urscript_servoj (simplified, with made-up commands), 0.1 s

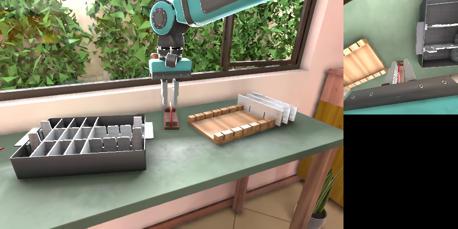R joints -19 3 105 0 72 37, 642 196 887, 0 0 -100, 31 95 1, 18. Camera 153 513 1103, 76 -50 -41, -55 -84 0
servoj([-0.3246, 0.0453, 1.8250, 0.0020, 1.2627, 0.6419])
rq_move(212)

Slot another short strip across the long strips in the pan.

servoj([-0.2153, -0.0103, 1.8861, -0.0014, 1.2591, 0.4811])
